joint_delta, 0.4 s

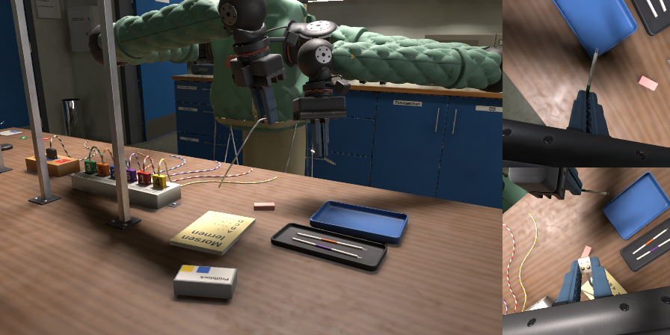R joints 89 -4 -81 71 -79 93 -76, 734 338 203, -23 15 -96, 47 88 3, 15. L joints 65 75 -66 131 70 -94 92, 604 416 109, 20 16 -97, 63 -77 1, 3. Torso joints 552. Camera 1497 659 347, -87 -41 -29, -43 91 0

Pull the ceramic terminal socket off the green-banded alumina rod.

R501533498529486458663485 L483511490471489487631497
